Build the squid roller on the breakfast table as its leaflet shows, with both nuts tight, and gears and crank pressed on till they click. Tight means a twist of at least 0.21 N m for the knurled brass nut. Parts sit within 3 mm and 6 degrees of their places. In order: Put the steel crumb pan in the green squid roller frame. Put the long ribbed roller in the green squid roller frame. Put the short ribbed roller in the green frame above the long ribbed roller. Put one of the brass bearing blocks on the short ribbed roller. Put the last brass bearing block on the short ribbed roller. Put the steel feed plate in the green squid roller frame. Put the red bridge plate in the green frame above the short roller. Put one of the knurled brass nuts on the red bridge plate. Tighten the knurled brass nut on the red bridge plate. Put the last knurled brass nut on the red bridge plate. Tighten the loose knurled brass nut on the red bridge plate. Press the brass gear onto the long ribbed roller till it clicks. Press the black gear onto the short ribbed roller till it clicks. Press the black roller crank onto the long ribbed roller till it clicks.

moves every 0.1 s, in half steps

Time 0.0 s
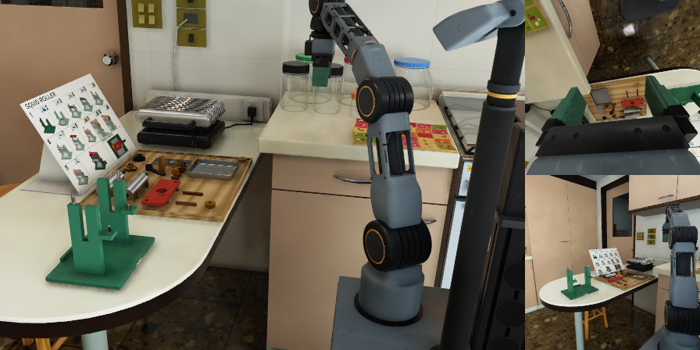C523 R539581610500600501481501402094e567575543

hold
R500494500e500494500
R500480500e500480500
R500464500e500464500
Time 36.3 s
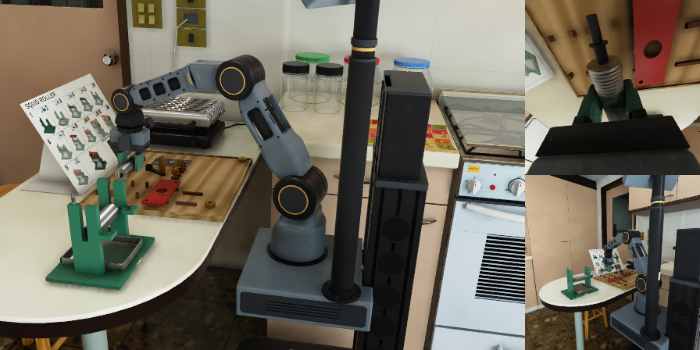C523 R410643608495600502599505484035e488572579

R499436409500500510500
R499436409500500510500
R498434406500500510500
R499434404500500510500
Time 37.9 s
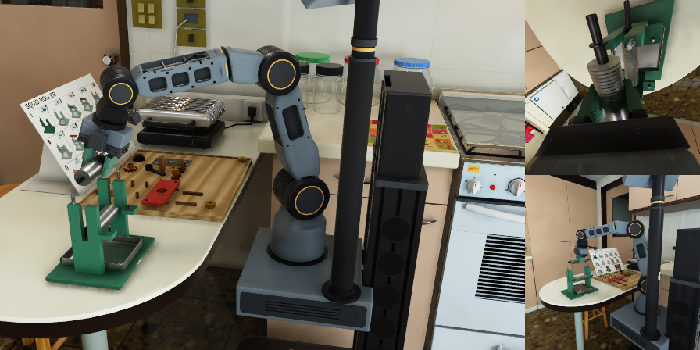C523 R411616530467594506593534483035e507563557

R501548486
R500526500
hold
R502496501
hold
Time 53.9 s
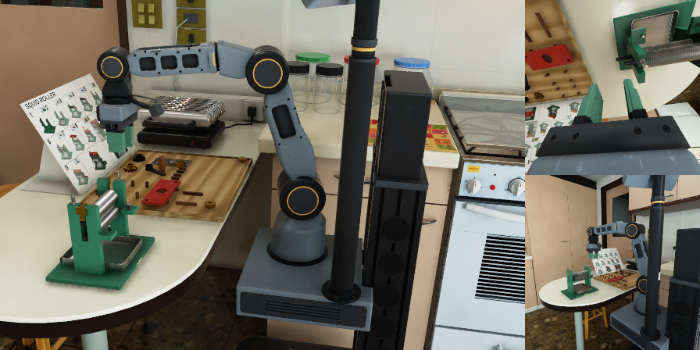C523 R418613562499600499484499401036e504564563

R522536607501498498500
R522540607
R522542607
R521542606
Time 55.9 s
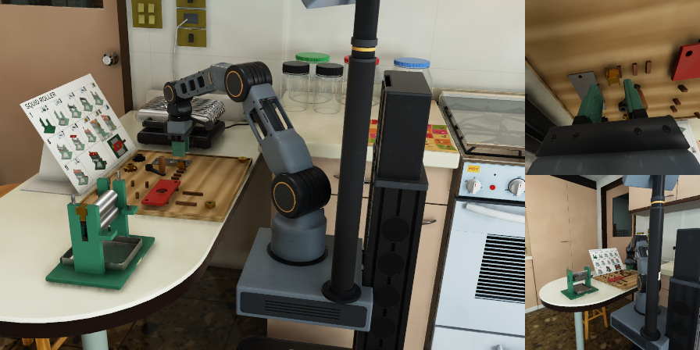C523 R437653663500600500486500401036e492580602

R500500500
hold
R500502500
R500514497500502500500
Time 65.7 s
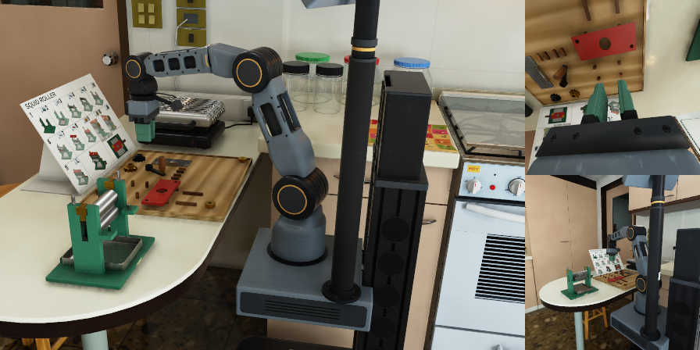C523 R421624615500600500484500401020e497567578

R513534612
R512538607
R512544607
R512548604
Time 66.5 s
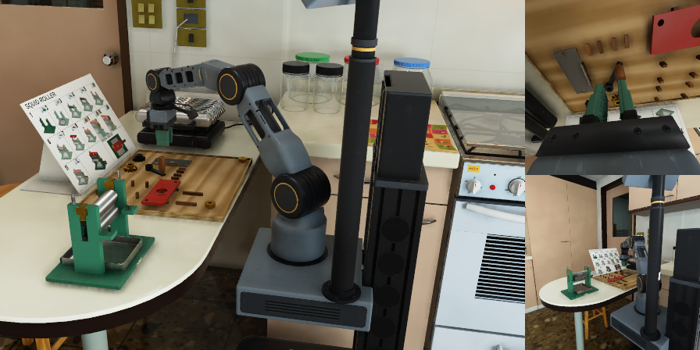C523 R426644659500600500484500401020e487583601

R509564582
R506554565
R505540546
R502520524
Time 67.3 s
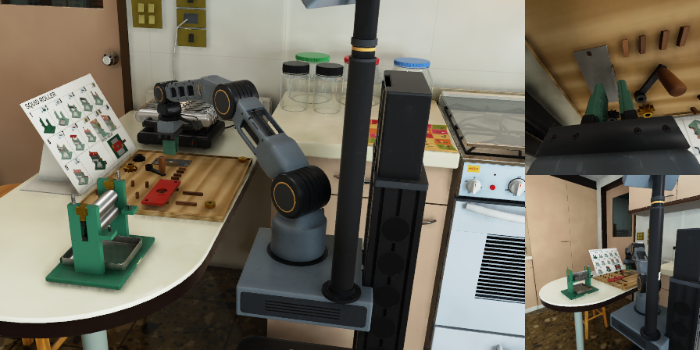C523 R428656674500600500484500401020e483594612

R499514494
R500528493
R500534493500498500500
R500532497
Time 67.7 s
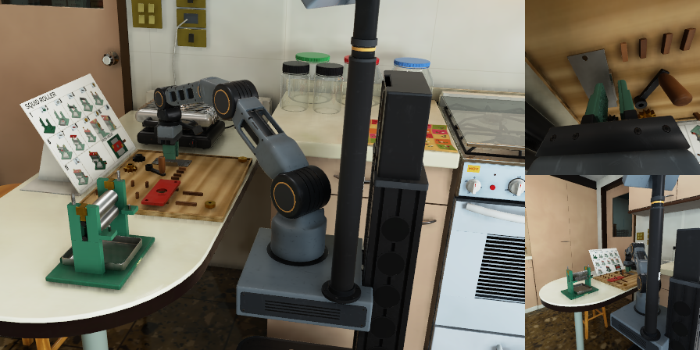C523 R428661673500600500484500401020e483594612

R500530497
R500526500
R500516500
hold
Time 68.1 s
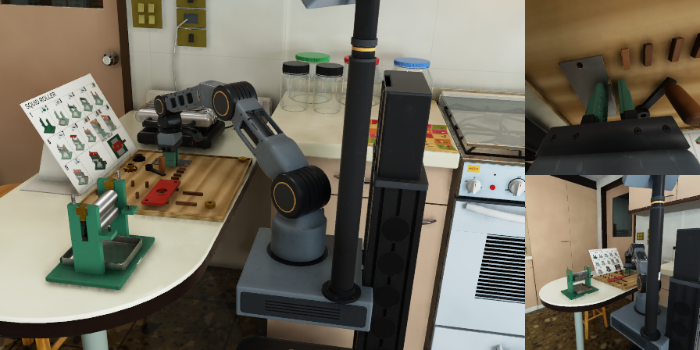C523 R428666673500600500485500401020e483596612

hold
R501498498500500500480
hold
R500500500
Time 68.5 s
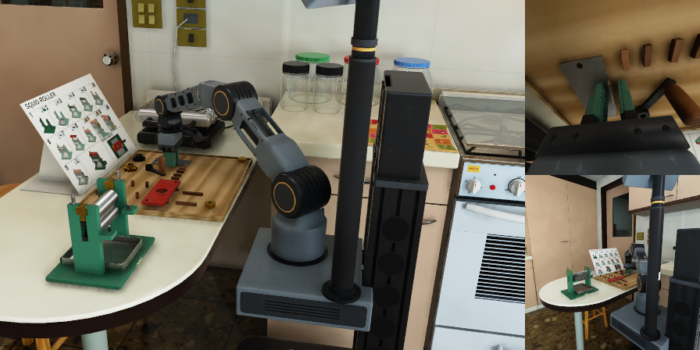C523 R428666673500600500485500401018e483595612

hold
hold
hold
hold
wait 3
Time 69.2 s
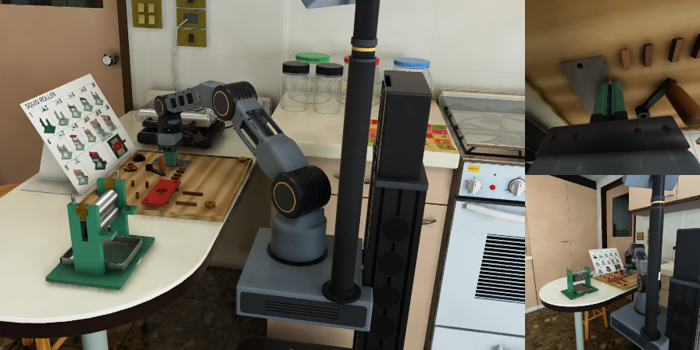C523 R428666673500600500485500401003e483595612

R500476500
R500452497
R506430482502496501500
R513424460500490500500
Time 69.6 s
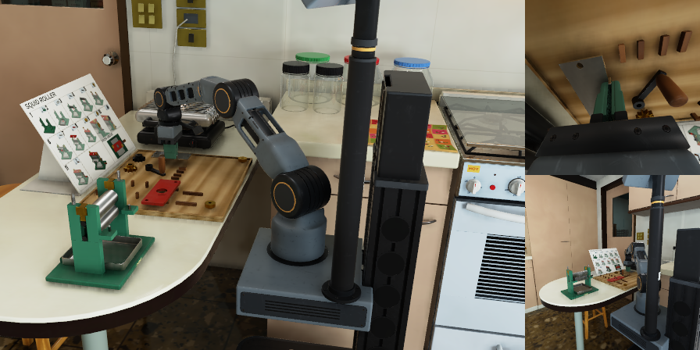C523 R428658672500600500486500401003e484592610

R525430431500482500500
R530446410500474500500
R535454401500472500500
R535456401498472499500
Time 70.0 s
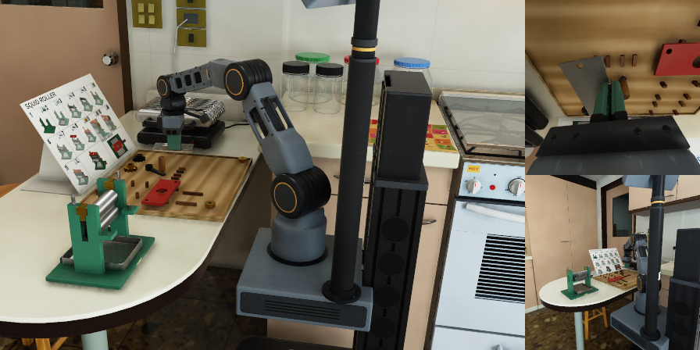C523 R434645655499600501502501400003e493576596

R536456399498472499500
R534456398498472499500
R534456398498472499500
R533458400498472499500
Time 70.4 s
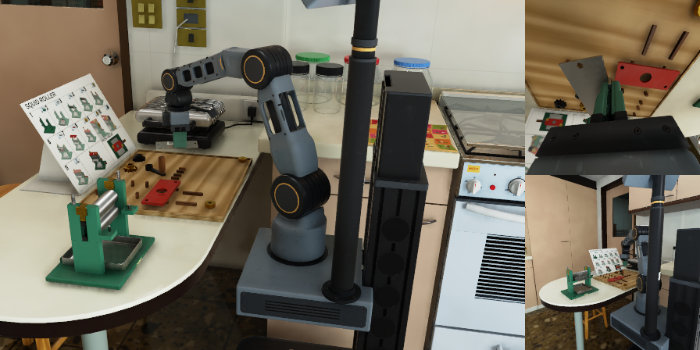C523 R442636634500600501522501402003e505565581

R530460397498472499500
R528462393498470499500
R523468392498468499500
R522472391500468500500
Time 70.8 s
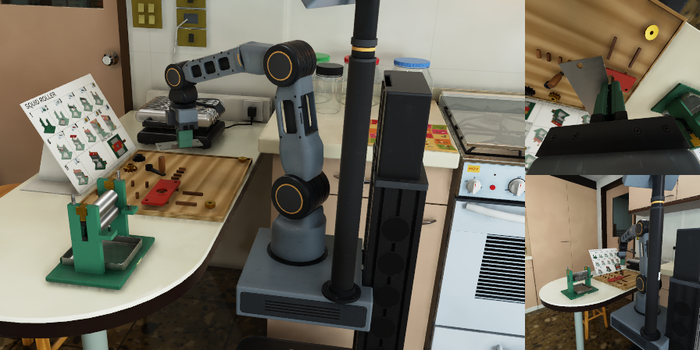C523 R448629613500600501542501409003e518561568

R516476389500466500500
R511482388498466499500
R508488386498464499500
R505492386497462500500
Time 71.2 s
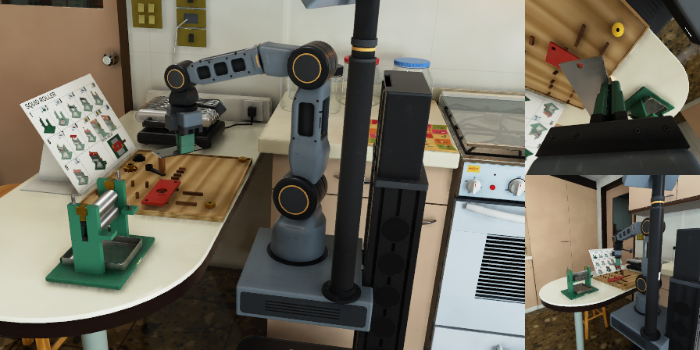C523 R451625590500600501563501422003e530560562

R499496384497462500500
R495500386498462499500
R491506386498462499500
R487510388499462502500
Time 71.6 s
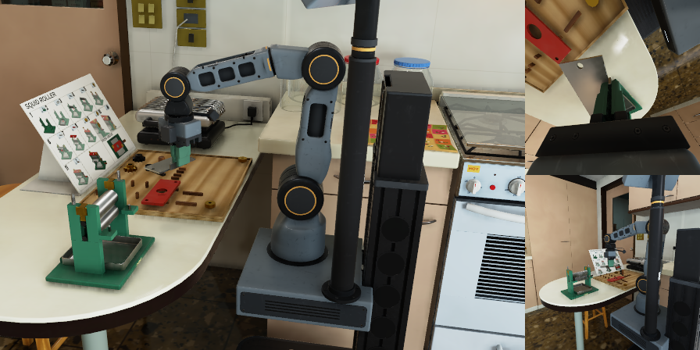C523 R451625566500600501582500442003e535561563

R483516387499462502500
R480520387498460499500
R477522390498460499500
R473524392497462500500
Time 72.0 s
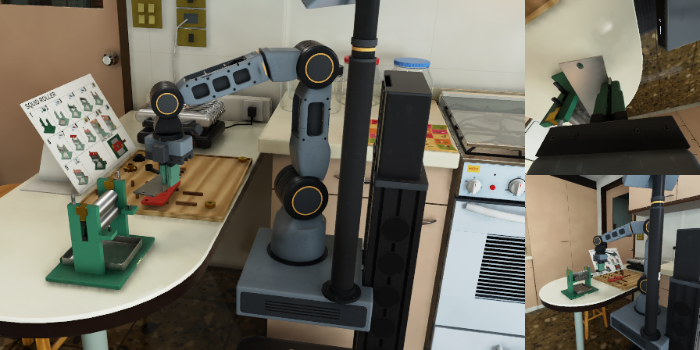C523 R448628543500600501594500467003e528560563

R463528407497470500500
R451528425499478502500
R449526449500488500500
R457520470
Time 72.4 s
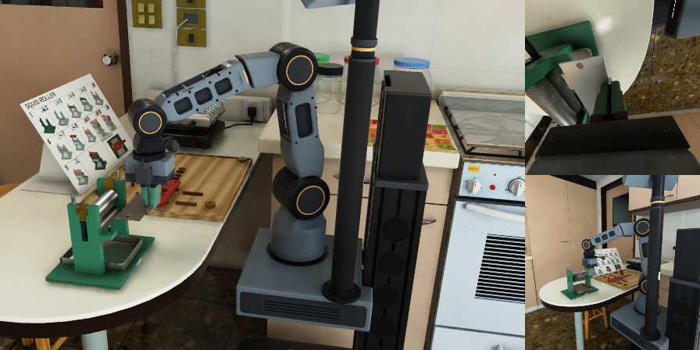C523 R440634527500600501599500483003e515561558

R471512488
R488504496499500502500
hold
hold
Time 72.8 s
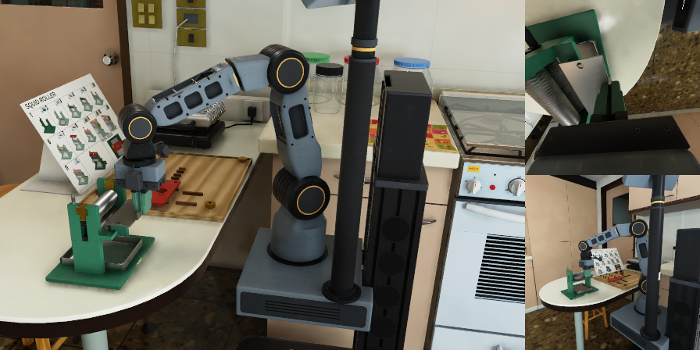C523 R436635525500600500599500484003e511562557

hold
R496500502
R491500506
R488502506
R490502503
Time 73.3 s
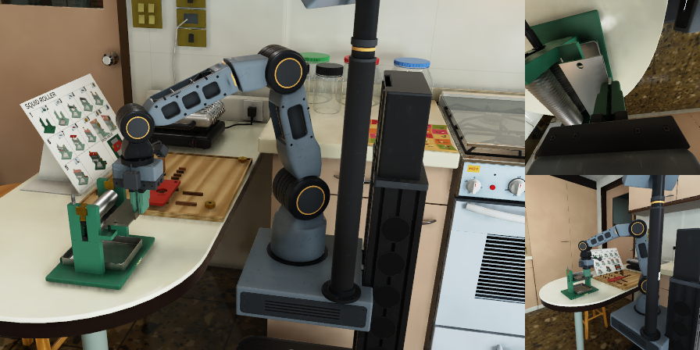C523 R434636526500600500599500484003e510562557

R489500502
R489500502
R489500502
R489502502
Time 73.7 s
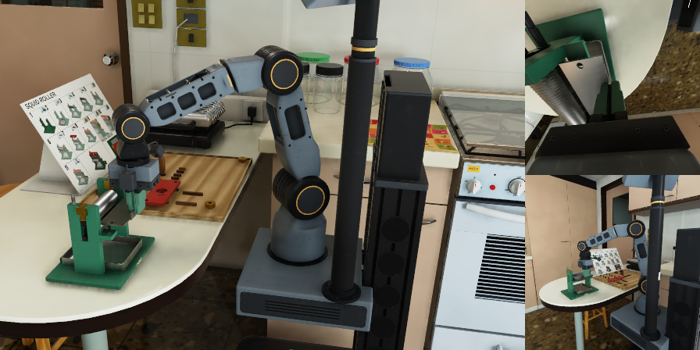C523 R432636526500600500599500484003e508563556

R489504502
R493508502
R499510502
R500510500
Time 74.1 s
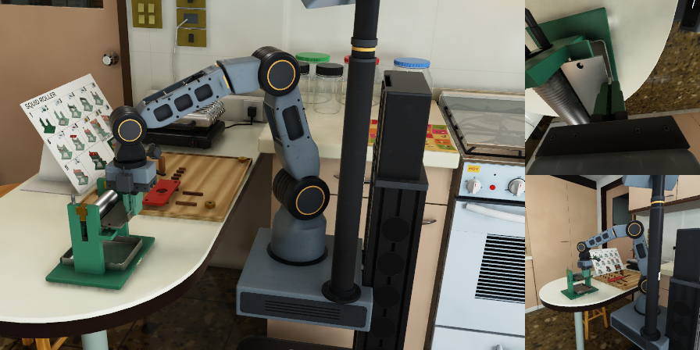C523 R431637526500600500599500484003e506563556

R500510500
R500512500
R500512500
R500508500
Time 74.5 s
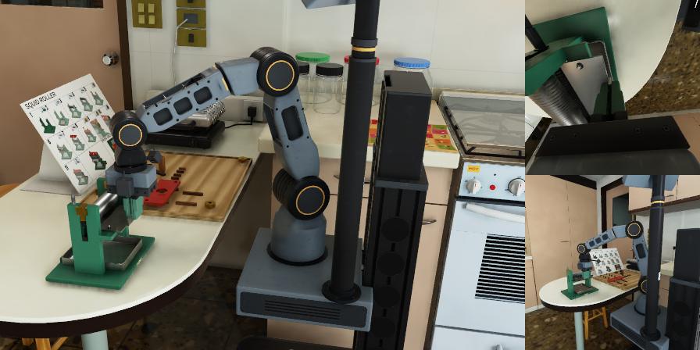C523 R431640526500600500599500484003e506563555

hold
hold
R500500500500500500514
R500500500500500500513
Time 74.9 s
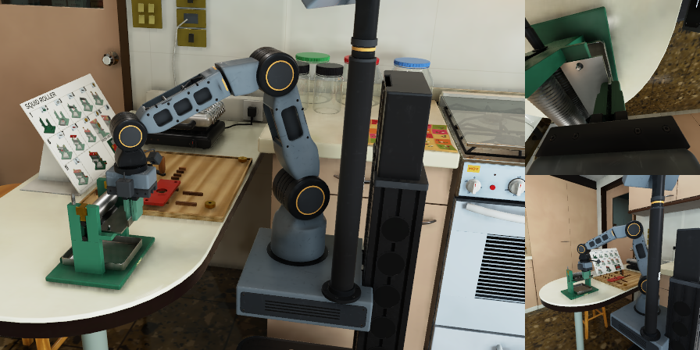C523 R431640526500600500599500484003e506563555

hold
hold
hold
hold
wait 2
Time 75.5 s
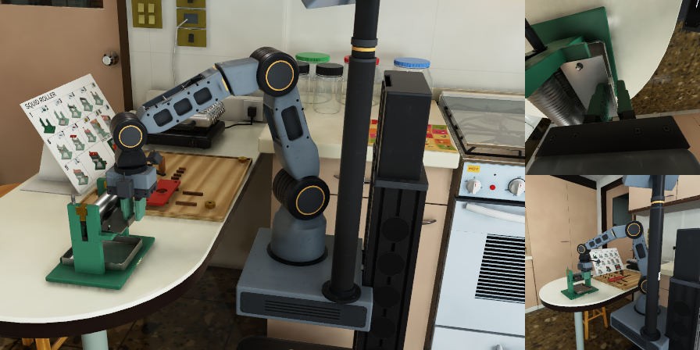C523 R431640526500600500599500484016e506563555

R503482500
R510462500
R538454503
R563466513500500500540
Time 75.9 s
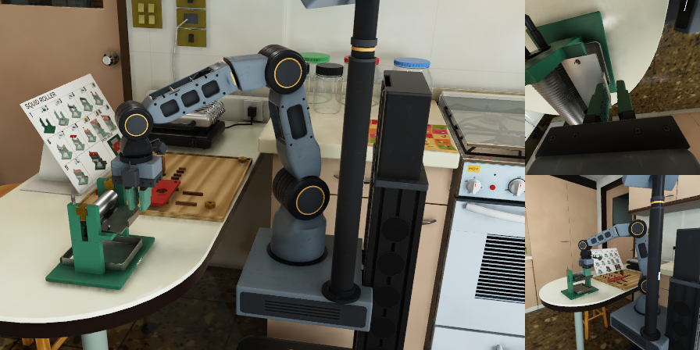C523 R434634526500600500599500484016e510562557

R565488544500500500540
R548508579500500500540
R530522600500500500540
R519526604500500500540
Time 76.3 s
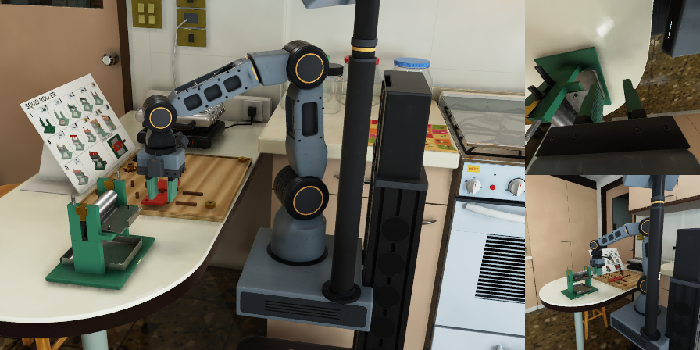C523 R445635543499600500599501484038e523560562

R508530606500500500540
R498530609501500498535
R490530610
R482530607
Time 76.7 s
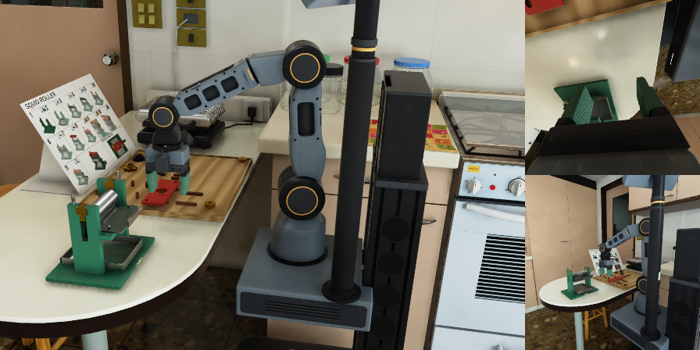C523 R444641565500600500599500484074e523560563

R478530609500498500500
R474530608
R474532608
R473530605
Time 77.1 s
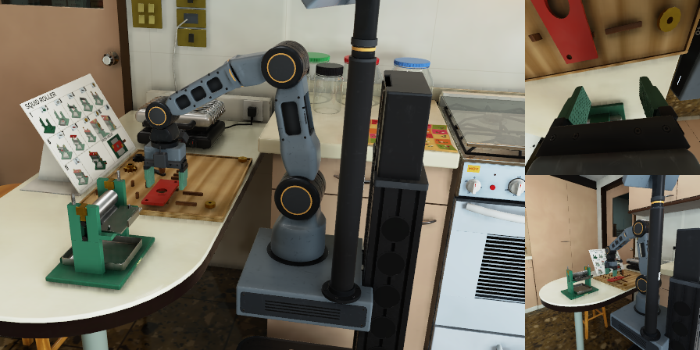C523 R438647587500600499599500485078e514561566

R475530606
R475530606
R476530602
R476528595
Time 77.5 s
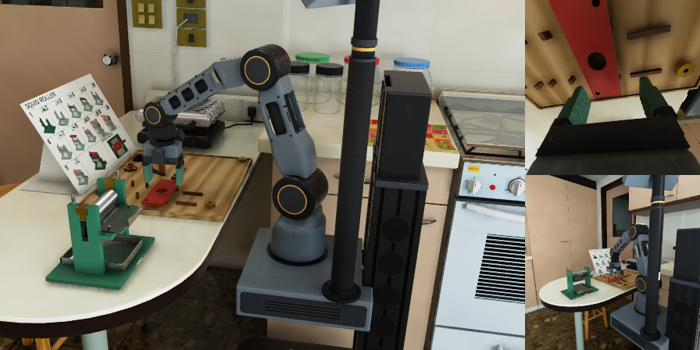C523 R433653608500600499599500485078e502565574

R481522578
R487516558
R493510530
hold
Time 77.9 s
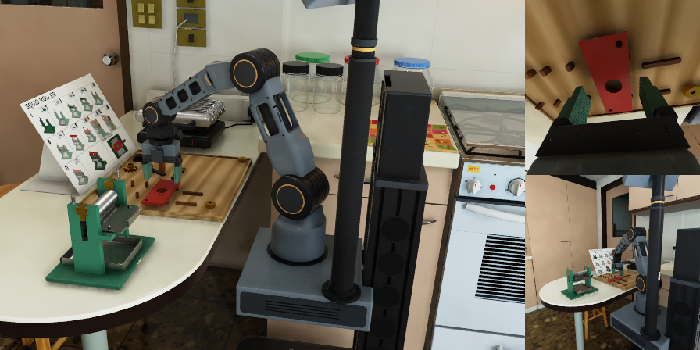C523 R430656618500600500599500485078e496568580

hold
hold
R500514500
R500528497500498500500
R500536497
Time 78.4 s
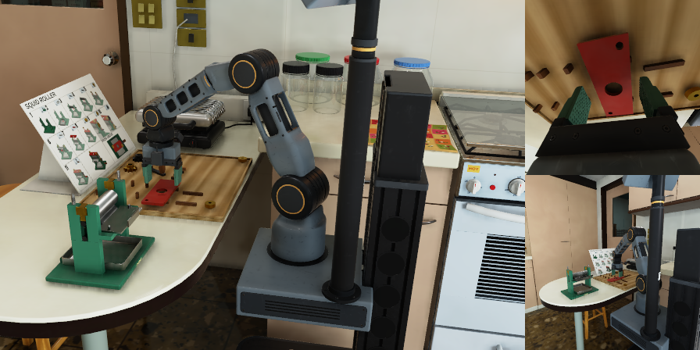C523 R430658618500600500599500485078e495569581

R500532497
R500530500
R500526500
R500516500
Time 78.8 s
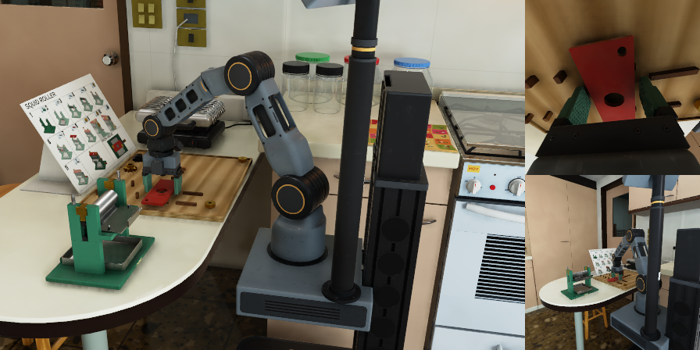C523 R430665617500600500599500485078e493570582

hold
hold
R500498500500500500460
R500498500500500500460
R500500500500500500460
